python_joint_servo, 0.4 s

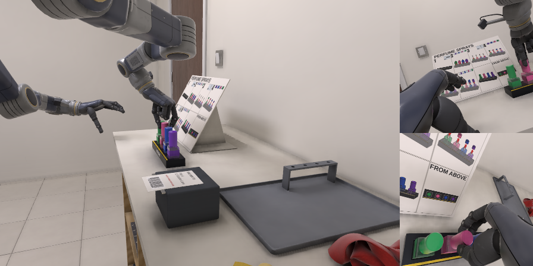R joints 2 78 -98 58 58 -104 135, 556 -87 943, 0 0 -100, 22 -98 0, 17, tips 14 30 124, 25 61 125, 6 62 125, -10 43 56, -22 42 51. L joints 16 43 25 35 65 -91 -84, 604 199 929, 16 -73 -66, -57 48 -66, 96, tips 15 12 123, 21 -106 124, 4 -106 125, -13 -107 122, -28 -104 102. Torso joints 655. Base. Camera -263 -584 1149, 89 39 -24, 41 -91 1
right.servo_j([0.029, 1.365, -1.707, 1.013, 1.011, -1.811, 2.357])
right.gripper.move(0.017)
right.move_thumb(0.014, 0.030, 0.124)
right.move_index(0.025, 0.061, 0.125)
right.move_middle(0.006, 0.062, 0.125)
right.move_ring(-0.010, 0.043, 0.056)
right.move_little(-0.022, 0.042, 0.051)
left.servo_j([0.283, 0.746, 0.438, 0.617, 1.133, -1.583, -1.469])
left.gripper.move(0.096)
left.move_thumb(0.015, 0.012, 0.123)
left.move_index(0.021, -0.106, 0.124)
left.move_middle(0.004, -0.106, 0.125)
left.move_ring(-0.013, -0.107, 0.122)
left.move_little(-0.028, -0.104, 0.102)
torso.move(0.655)
base.move(0.000, 0.000, 0.000)

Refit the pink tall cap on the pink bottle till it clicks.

right.servo_j([0.041, 1.377, -1.740, 1.041, 1.020, -1.781, 2.333])
right.gripper.move(0.002)
right.move_thumb(0.024, 0.072, 0.102)
right.move_index(0.020, 0.040, 0.116)
right.move_middle(0.005, 0.041, 0.113)
left.servo_j([0.283, 0.747, 0.438, 0.613, 1.133, -1.582, -1.471])
